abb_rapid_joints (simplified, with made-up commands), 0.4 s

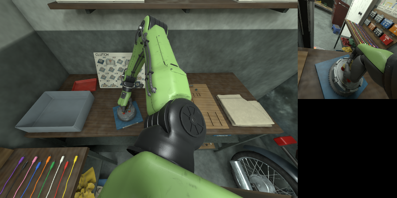R joints -60 121 97 41 51, 356 -341 93, -10 5 -99, 12 99 4, 1, tips 17 34 106, 19 56 108, 7 44 65, -10 42 58. Torso joints 775. Base. Head -66 52. Camera 81 -69 673, 25 -56 -79, -91 -41 0
MoveAbsJ [-60.3,121.4,96.9,41.3,50.9], v10, fine, tool0;
g_MoveTo 0.8;
Set_thumb [17.3,34.1,106.4];
Set_index [18.6,55.7,108.1];
Set_middle [6.6,43.9,65.1];
Set_ring [-9.8,42.0,57.7];
Set_torso [775.0];
Set_base [0.0,0.0,0.0];
Set_head [-66.0,52.1];

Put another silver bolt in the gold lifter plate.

MoveAbsJ [-60.0,121.2,97.3,41.0,51.2], v10, fine, tool0;
g_MoveTo 5.8;
Set_thumb [17.5,29.6,106.7];
Set_index [18.6,59.8,108.2];
Set_middle [6.6,44.0,65.2];
Set_ring [-9.8,41.7,57.5];
Set_torso [773.1];
Set_base [-0.1,0.0,0.0];
